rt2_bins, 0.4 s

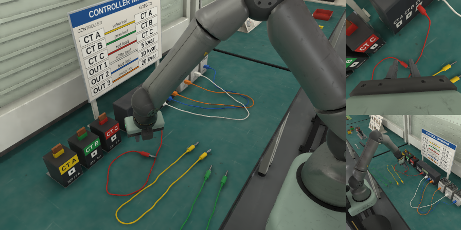R 579 111 82, 32 -24 -91, -60 -80 0, 30. Base. Camera 139 584 684, 44 -65 -62, -83 -56 0

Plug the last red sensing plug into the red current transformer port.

0 128 131 123 119 117 45 186 128 128 128
